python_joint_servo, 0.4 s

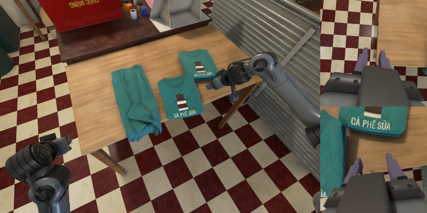R joints 31 61 -20 92 -73 -37 88, 567 -493 851, 49 -12 -86, 2 -99 15, 60. L joints 14 7 -13 118 28 -96 -20, 556 223 882, 57 -2 -82, -10 -99 -5, 28. Torso joints 327. Base. Head -25 58. Camera 223 -29 1446, 48 -22 -85, -42 -91 0
right.servo_j([0.544, 1.060, -0.352, 1.607, -1.278, -0.642, 1.535])
right.gripper.move(0.060)
left.servo_j([0.242, 0.126, -0.230, 2.052, 0.492, -1.671, -0.341])
left.gripper.move(0.028)
torso.move(0.327)
base.move(0.000, 0.000, 0.000)
head.move(-0.436, 1.011)

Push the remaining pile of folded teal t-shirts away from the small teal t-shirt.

right.servo_j([0.903, 0.937, -0.653, 1.213, -1.397, -0.578, 1.703])
left.servo_j([0.241, 0.124, -0.228, 2.052, 0.492, -1.671, -0.344])
